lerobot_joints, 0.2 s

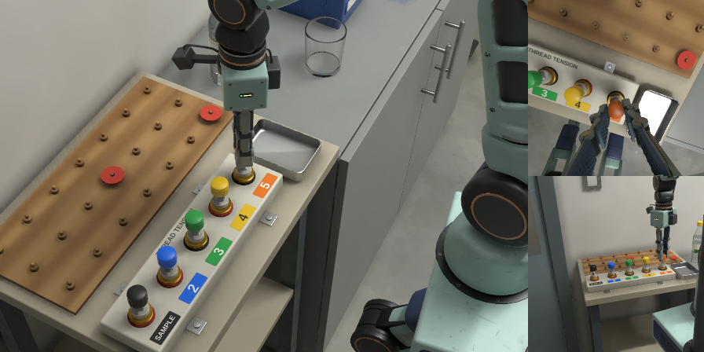R joints 17 10 10 119 -2 51 -33, 420 -55 99, 1 0 -100, 46 -89 0, 24. Torso joints 309. Camera 115 690 961, 22 -62 -76, -94 -35 1
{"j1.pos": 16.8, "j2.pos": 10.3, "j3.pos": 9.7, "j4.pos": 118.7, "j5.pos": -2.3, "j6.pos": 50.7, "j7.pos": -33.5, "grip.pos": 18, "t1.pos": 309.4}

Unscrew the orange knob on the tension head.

{"j1.pos": 19.2, "j2.pos": 10.1, "j3.pos": 12.5, "j4.pos": 118.9, "j5.pos": -3.1, "j6.pos": 50.5, "j7.pos": -58.5, "grip.pos": 13, "t1.pos": 309.5}
